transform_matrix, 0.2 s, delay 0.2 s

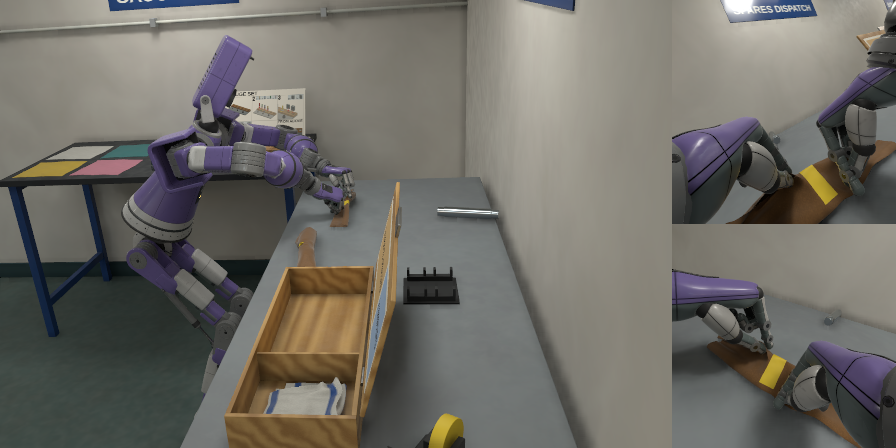R 525 -23 873, 0 38 -93, 99 12 5, 0, tips 9 55 120, 19 38 120, 6 47 65, -10 43 56. L 570 39 910, 39 -41 -83, -80 30 -52, 0, tips 13 -41 125, 17 -53 126, 6 -45 63, -10 -43 56. Base. Camera 795 -2041 1628, -12 92 -37, 99 11 -6
right matrix: -0.131 0.991 0.005 0.525 0.918 0.119 0.378 -0.023 0.374 0.054 -0.926 0.873; gripper: 0.000; thumb: 0.009 0.055 0.120; index: 0.019 0.038 0.120; middle: 0.006 0.047 0.065; ring: -0.010 0.043 0.056
left matrix: -0.463 -0.797 0.388 0.570 -0.862 0.303 -0.407 0.039 0.207 -0.523 -0.827 0.910; gripper: 0.000; thumb: 0.013 -0.041 0.125; index: 0.017 -0.053 0.126; middle: 0.006 -0.045 0.063; ring: -0.010 -0.043 0.056
base: 0.000 0.000 0.000

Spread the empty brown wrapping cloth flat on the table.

right matrix: -0.127 0.992 -0.002 0.525 0.919 0.118 0.376 -0.023 0.373 0.046 -0.927 0.867; thumb: 0.018 0.074 0.109; index: 0.023 0.022 0.109; middle: 0.006 0.045 0.064; ring: -0.010 0.043 0.057
left matrix: -0.463 -0.797 0.388 0.573 -0.862 0.303 -0.406 0.043 0.206 -0.522 -0.828 0.913; thumb: 0.019 -0.075 0.108; index: 0.023 -0.018 0.107; middle: 0.006 -0.045 0.062
